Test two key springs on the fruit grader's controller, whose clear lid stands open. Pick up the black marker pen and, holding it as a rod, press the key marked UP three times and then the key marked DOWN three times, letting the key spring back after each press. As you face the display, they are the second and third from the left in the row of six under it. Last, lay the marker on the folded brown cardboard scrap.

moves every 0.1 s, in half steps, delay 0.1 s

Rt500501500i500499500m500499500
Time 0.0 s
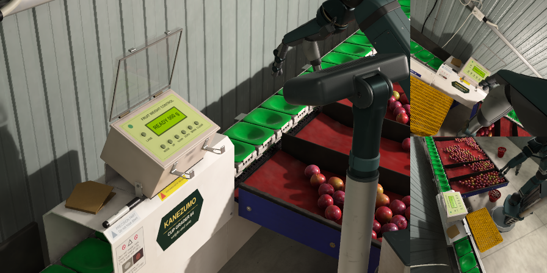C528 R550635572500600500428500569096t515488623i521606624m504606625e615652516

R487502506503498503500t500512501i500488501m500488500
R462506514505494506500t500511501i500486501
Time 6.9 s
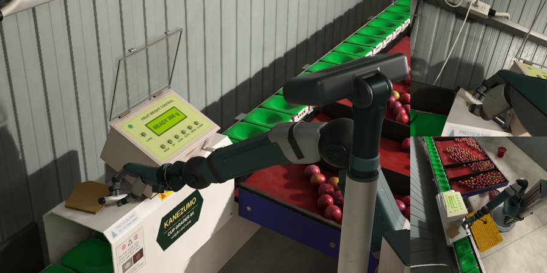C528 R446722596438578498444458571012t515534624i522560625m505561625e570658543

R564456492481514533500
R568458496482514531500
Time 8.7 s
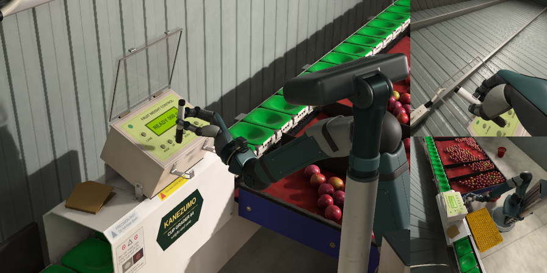C528 R486682624404472507514475596012t516534624i522560625m504561625e583654545

R501506526500494527500
R499508517500494521500
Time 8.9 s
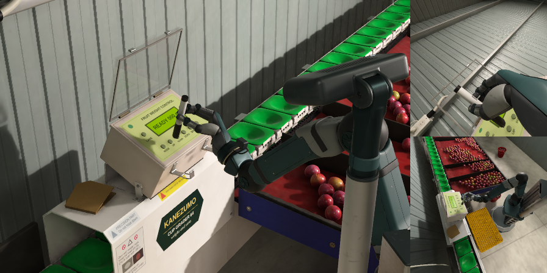C528 R487681628408461505515477596012t516534624i522560625m504561625e579656550

R501504507501496513500
hold
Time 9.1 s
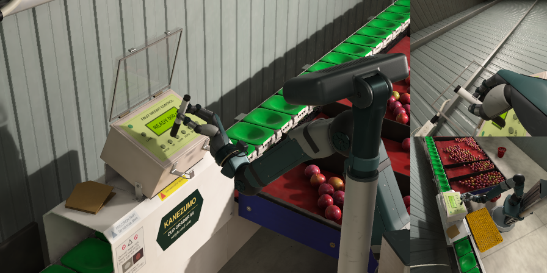C528 R486682629411454503515478597012t516534624i522560625m504561625e576658554

hold
R500500500
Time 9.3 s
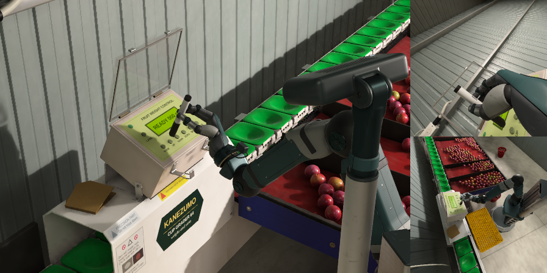C528 R487682630413452502514479597012t516534624i522560625m504561625e575659554

R498502501
R495512504496498498500
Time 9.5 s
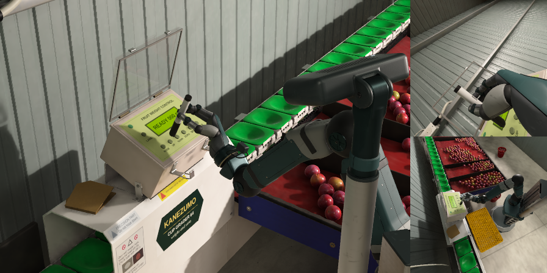C528 R487682630413452502514479597012t516534624i522560625m504561625e575659554

R493522504493498498500
R490526506
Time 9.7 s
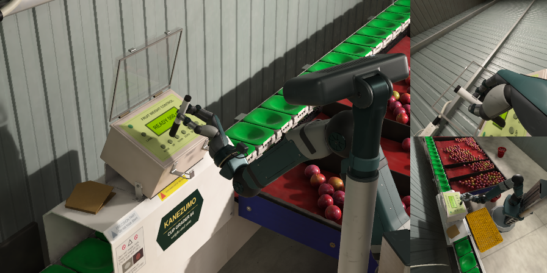C528 R486683630412452503514479597012t516534624i522560625m504561625e574659555

R490524506
R494514505500500500500
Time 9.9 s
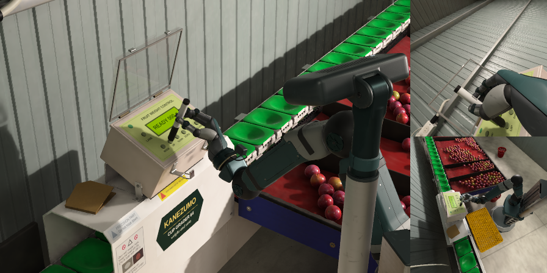C528 R485686631412453503513481597012t516534624i522560625m504561625e573660556

hold
R502496499
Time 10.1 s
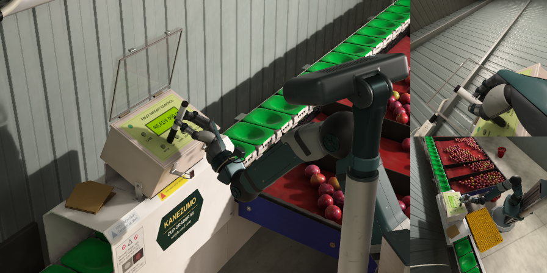C528 R485687631412452503513481597012t516534624i522561625m505561625e572661557

R505488496
R506488495t501516494
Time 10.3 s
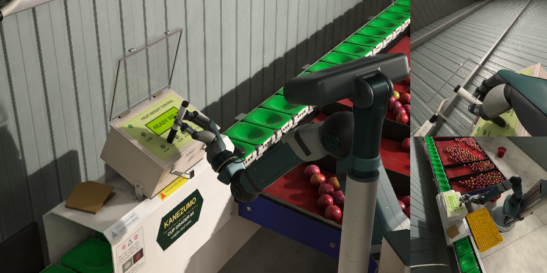C528 R485687631412452503513481597012t516534624i522561625m505561625e572661557

R504492499
R497506503
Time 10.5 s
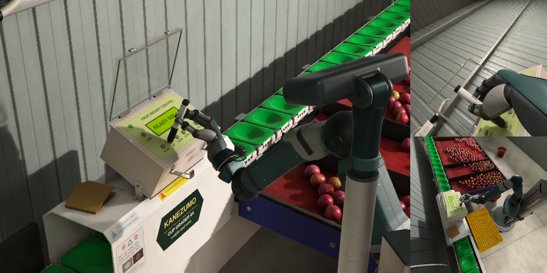C528 R485686631412453503513481597012t516534624i522561625m504561625e573660556

R494514505
R495514504
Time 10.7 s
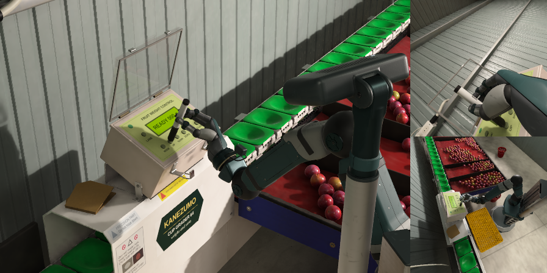C528 R485686631412453503513481597012t516534624i522560625m504561625e573660556

R498506501
R502496499
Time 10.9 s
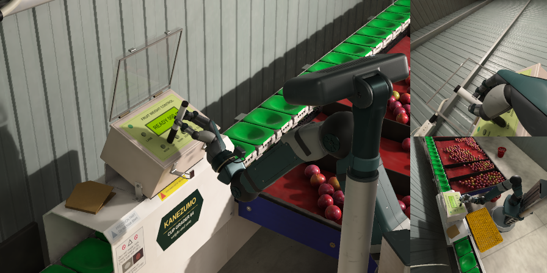C528 R485687631412452503513481597012t516534624i522560625m504561625e572661557

R503488497
R505488496
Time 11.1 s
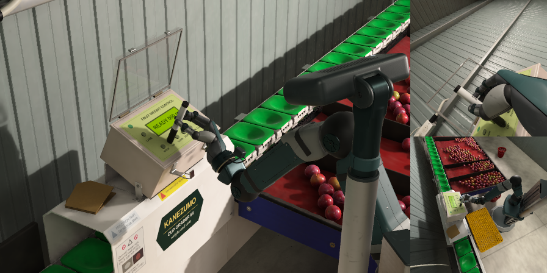C528 R485687631412452503513481597012t516534624i522560625m504561625e572661557

hold
R498506501
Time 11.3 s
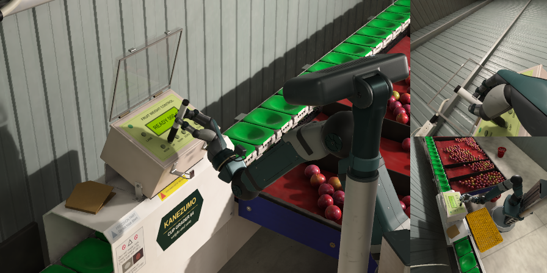C528 R485686631412453503513481597012t516534624i522560625m504561625e573660556

R494514505
R495512504
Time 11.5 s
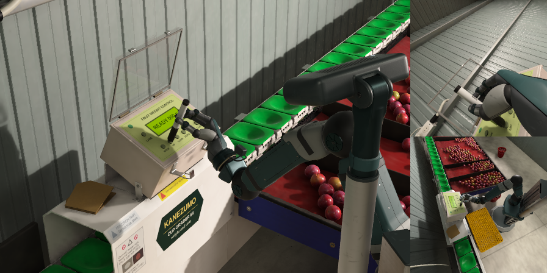C528 R485686631412453503513481597012t516534624i522560625m504561625e573660556

hold
R503492497
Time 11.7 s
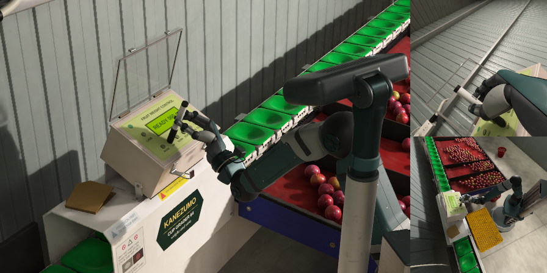C528 R485687631412452503513481597012t516534624i522560625m504561625e572661557

R507482496
R507484496
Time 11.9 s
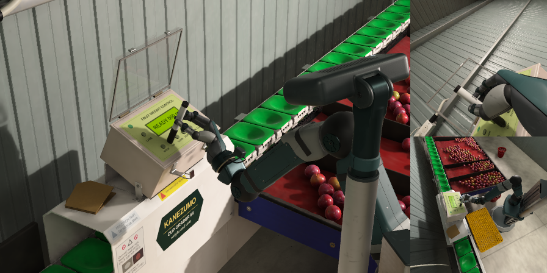C528 R485687631412453503513481597012t516534624i522560625m504561625e573660556

hold
hold
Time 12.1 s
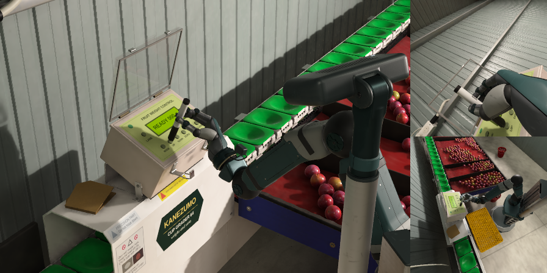C528 R486685630412453503513481597012t516534624i522560625m504561625e574660555

hold
R511494509498502501500
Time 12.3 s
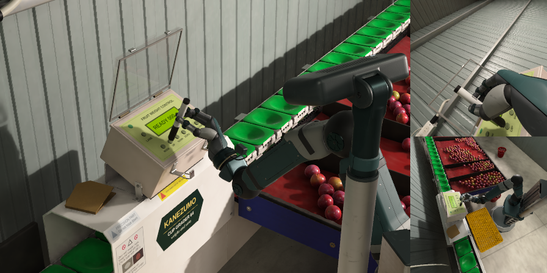C528 R486685631412453503513481597012t516534624i522560625m504561625e574659555

R520492523498504501500
R522498531498506501500
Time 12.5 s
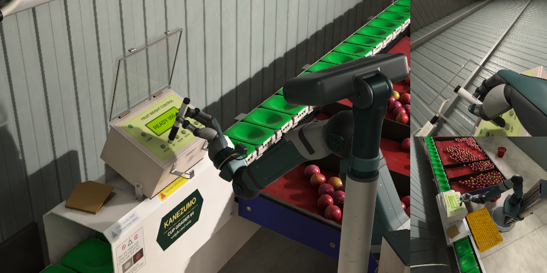C528 R486685631412452503514482597012t516534624i522560625m504561625e574659555

R515510532498506501500
R504518523
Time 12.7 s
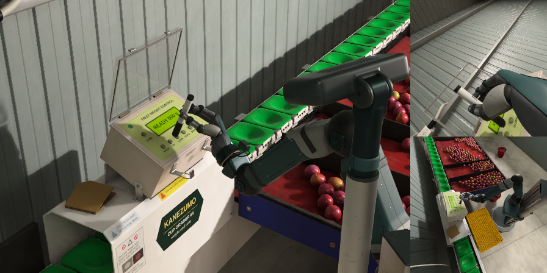C528 R489684634412452505516482597012t516534624i522560625m504561625e575659556

R498520513
R497514505
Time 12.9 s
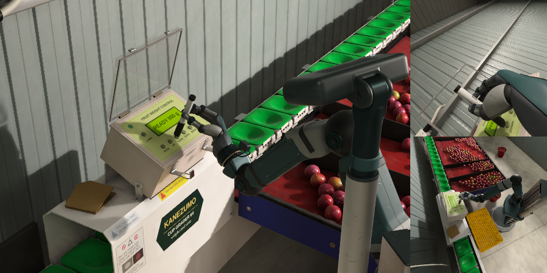C528 R489685637413452506517483597012t516534624i522560625m504561625e574660558

hold
R503496500t500516495i499489496m500494497
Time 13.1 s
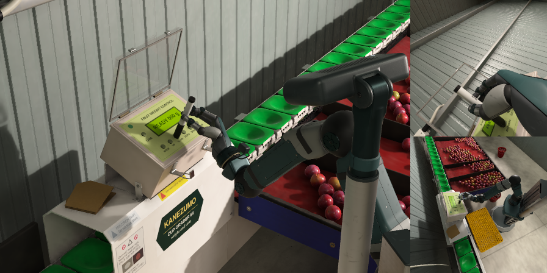C528 R489687637413452506517482597012t516534624i522560625m504561625e573661559

R506490498
R506488498
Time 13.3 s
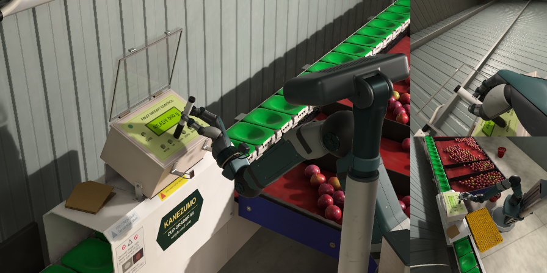C528 R489687638413452507517483597012t516534624i522560625m504561625e573661559

hold
R497506503
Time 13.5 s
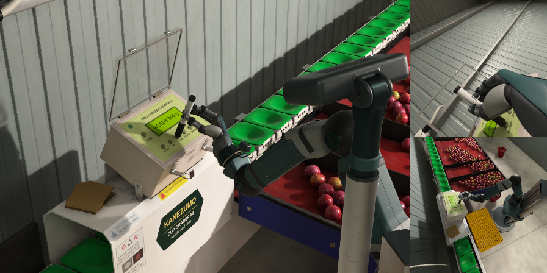C528 R489686637413452507517483597012t515534624i522560625m504560624e574660558

R493516504
R494514502
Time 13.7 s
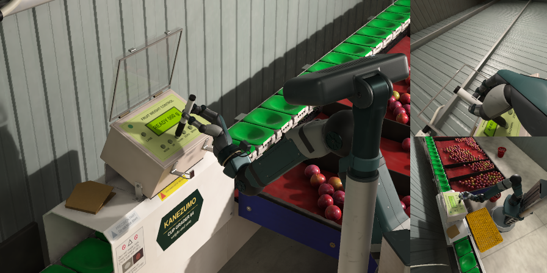C528 R490686637413452507517483597012t515534624i522560625m504560624e574661558

hold
R502498499500500500500
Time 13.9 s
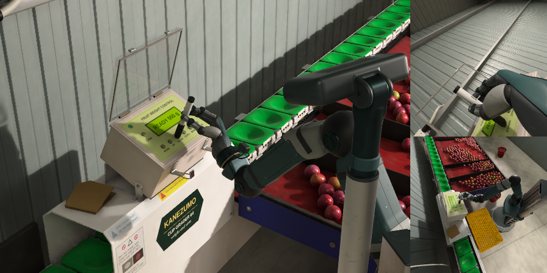C528 R489687638413451506517482597012t516534624i522560625m504560624e573661559

R503490497
R506488498
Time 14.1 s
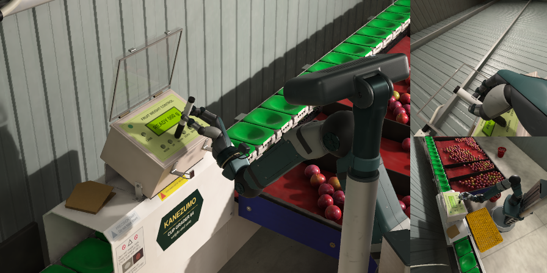C528 R489687638413451506517482597012t515534624i522560625m504560624e573661559

hold
R498506501
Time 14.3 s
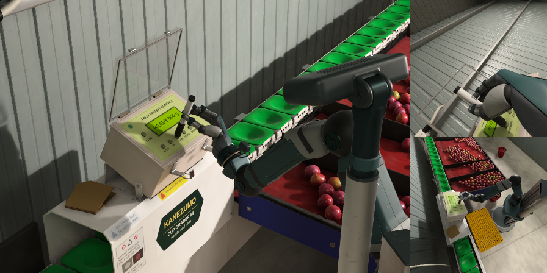C528 R489686637413451507517482597012t515534624i522560625m504560624e574661558

R493516504
hold
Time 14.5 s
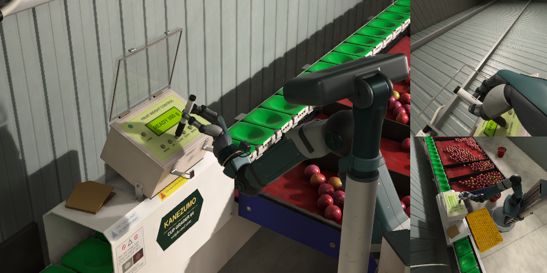C528 R489686637413451507517482597012t515534624i522560625m504560624e574661558

R498504501
R503494497
